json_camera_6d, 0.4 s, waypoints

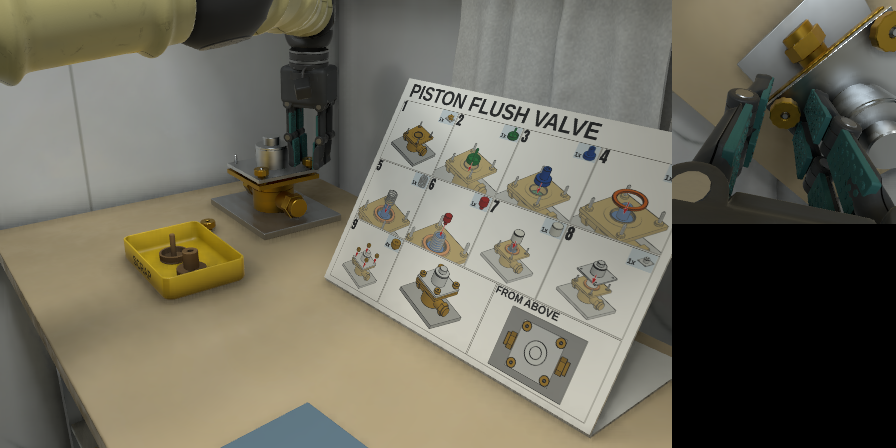R -44 -118 1144, -1 92 39, -92 -15 35, 30. Camera 437, 0 -92 -38
{"arm": {"position": [-0.044, -0.118, 1.144], "rotation": [-0.383, 0.354, -0.853, -0.924, -0.153, 0.352], "gripper": 0.030}}

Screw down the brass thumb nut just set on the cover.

{"arm": {"position": [-0.045, -0.118, 1.145], "rotation": [-0.413, 0.348, -0.841, -0.911, -0.164, 0.380], "gripper": 0.010}}
